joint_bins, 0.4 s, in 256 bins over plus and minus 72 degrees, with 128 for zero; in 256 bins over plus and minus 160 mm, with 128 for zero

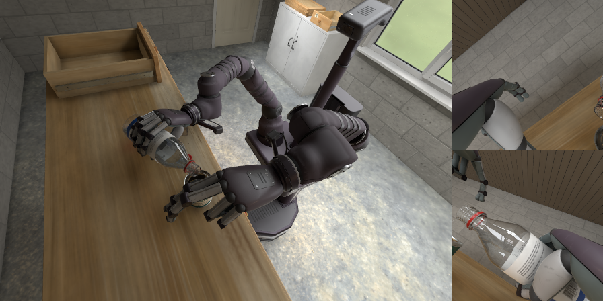R joints -11 36 40 61 65 -20 -101, 766 127 514, 79 39 -47, 46 13 88, 27, tips 16 22 138, 21 67 140, 4 62 140, -12 70 135, -27 83 120. L joints -11 14 -4 50 -12 40 -9, 710 355 591, 64 -4 -77, -77 5 -64, 114, tips 15 24 137, 24 -110 141, 6 -109 141, -9 -32 71, -22 -32 63. Torso joints 527. Camera 770 497 973, -34 -52 -79, -90 43 10

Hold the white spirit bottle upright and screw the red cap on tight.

128 128 128 128 128 128 128 28 128 128 128 128 128 128 128 128 128 128 128 128 128 128 128 128 128 128 128 128 128 128 255 128 128 128 128 128 128 128 128 128 128 128 128 128 128 128 128
